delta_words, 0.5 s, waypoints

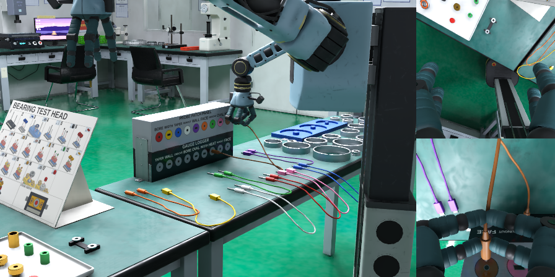R 122 411 1854, -1 100 1, -65 0 -76, 0, tips 19 -5 108, 19 7 108, -19 11 107, -19 -11 107. L -237 95 1095, 0 100 0, 20 0 98, 112, tips 19 66 131, 19 -66 131, -19 -66 131, -19 66 131. Base. Camera 538, 0 24 97, 100 0 0

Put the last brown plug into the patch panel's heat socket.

R left 2 up 1 open 1t500511490i500484485m500485487r500515487 L right 0 B500500500
